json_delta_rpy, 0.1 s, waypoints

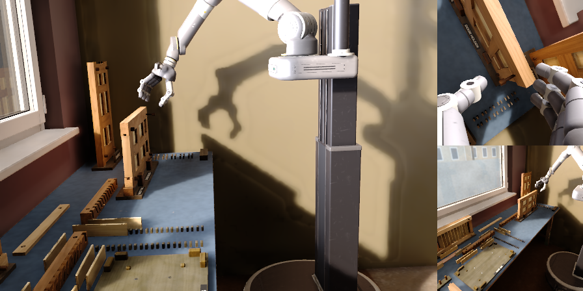R 668 -348 329, 45 21 -87, 81 -50 30, 81, tips 0 -53 176, 30 51 178, 0 51 178, -30 51 178. Base. Camera 423 1704 529, -2 -98 -21, -100 3 -4

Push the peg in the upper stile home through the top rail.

{"arm": {"position": {"x": 18.1, "y": 1.4, "z": 4.0}, "rotation": {"roll": -7.4, "pitch": 10.6, "yaw": 10.7}, "thumb": {"thumb_x": 0.0, "thumb_y": 0.0, "thumb_z": -0.1}, "index": {"index_x": 0.0, "index_y": 0.3, "index_z": 0.0}, "middle": {"middle_x": 0.0, "middle_y": -0.1, "middle_z": -0.7}, "ring": {"ring_x": 0.0, "ring_y": 0.3, "ring_z": 0.0}}, "base": {"forward": 0.9, "left": 0.0, "turn_left": 0.0}}
